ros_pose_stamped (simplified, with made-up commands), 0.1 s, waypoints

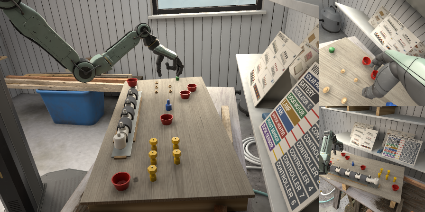R 721 113 841, -2 0 -100, 97 -23 -2, 76, tips 20 9 149, 31 104 150, 8 104 150, -13 48 79. Base. Camera 396 -1098 1264, 19 88 -44, 97 -24 -7
pose: {position: {x: 0.7207, y: 0.1132, z: 0.8409}, orientation: {x: -0.784, y: -0.621, z: 0.005, w: 0.006}}
gripper: {position: 0.0761}
thumb: {thumb_x: 0.0195, thumb_y: 0.0086, thumb_z: 0.1488}
index: {index_x: 0.0311, index_y: 0.1037, index_z: 0.1498}
middle: {middle_x: 0.0081, middle_y: 0.1039, middle_z: 0.1500}
ring: {ring_x: -0.0133, ring_y: 0.0483, ring_z: 0.0794}
base: {forward: 0.0000, left: 0.0000, turn_left: 0.000}

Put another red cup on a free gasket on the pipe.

pose: {position: {x: 0.7909, y: 0.1096, z: 0.8259}, orientation: {x: -0.786, y: -0.618, z: -0.001, w: 0.000}}
gripper: {position: 0.0760}
thumb: {thumb_x: 0.0195, thumb_y: 0.0079, thumb_z: 0.1487}
index: {index_x: 0.0311, index_y: 0.1039, index_z: 0.1498}
middle: {middle_x: 0.0080, middle_y: 0.1040, middle_z: 0.1500}
ring: {ring_x: -0.0133, ring_y: 0.0483, ring_z: 0.0789}
base: {forward: 0.0003, left: 0.0000, turn_left: 0.000}
